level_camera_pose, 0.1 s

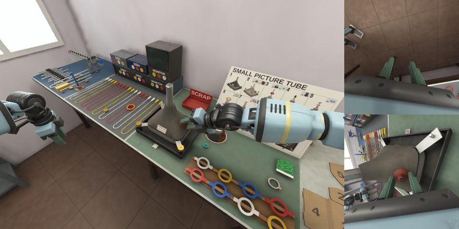R 64 450 398, -62 66 43, 69 72 -12, 37. L -490 493 350, -1 100 0, -48 0 88, 42. Base. Head 0 44. Camera 553, 0 70 72, 100 0 0
R516612350438566543569572488037 L377623338499600500452500588042 B500500500 E500500

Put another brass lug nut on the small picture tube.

R517611349438566542569572489037
